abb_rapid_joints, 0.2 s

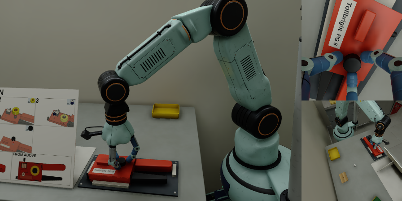R joints -25 10 102 -6 56 126, 408 183 57, 1 0 -100, -15 -99 0, 31, tips 0 -24 146, 21 12 146, -20 12 146. Torso joints 143. Camera 237 656 508, 13 -89 -44, -99 -13 -3
MoveAbsJ [-24.9,10.2,102.4,-6.3,56.5,126.4], vmax, fine, tool0;
g_MoveTo 31.5;
Set_thumb [0.0,-23.7,146.3];
Set_index [20.9,11.8,146.1];
Set_middle [-20.1,12.1,145.6];
Set_torso [142.8];

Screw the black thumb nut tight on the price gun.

MoveAbsJ [-24.9,10.4,102.2,-6.3,56.8,99.9], vmax, fine, tool0;
g_MoveTo 34.4;
Set_thumb [0.0,-25.7,146.3];
Set_index [21.0,12.0,146.1];
Set_middle [-21.9,12.3,146.5];
